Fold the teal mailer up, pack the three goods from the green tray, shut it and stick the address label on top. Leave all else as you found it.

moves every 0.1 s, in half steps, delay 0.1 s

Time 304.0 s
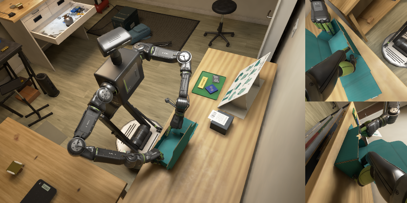C553 R475811369551584480563479574002t510530623i524546624m507549626r490543555l478541551e371741365 L505810431518595527555468577000t528417587i529357598m505460564r490462558l479462554e523731505

Li494496493
L502498500498498500500i498496493
L510492502496486502500i503496494
L518484506494472504500i509496494
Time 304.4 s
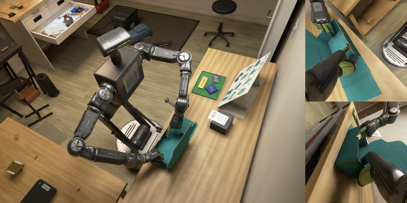C553 R475811369551584480563479574002t510530623i524546624m507549626r490543555l478541551e372741365 L505809431518595526554468578000t528417587i522353592m505460564r490462558l479462554e524730506

L518470512490468506500i513497494
L516458518486470506500i513498495
L522448530480476508500i507501500e517468574
L529450544476482510500i496503504
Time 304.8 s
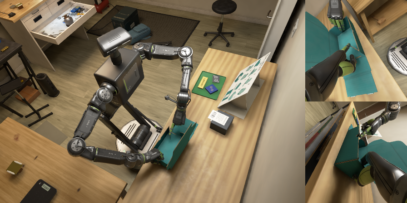C553 R475811369551584480563479574002t510530623i524546624m507549626r490543555l478541551e371741365 L508802434508598520535478591000t528417587i536350587m505460564r490462558l479462554e527725518

L543474559480490508500i491505508
L557502571486496504500i492505508
L561516575490500504500i495503505
L559520575490500504500e495530590
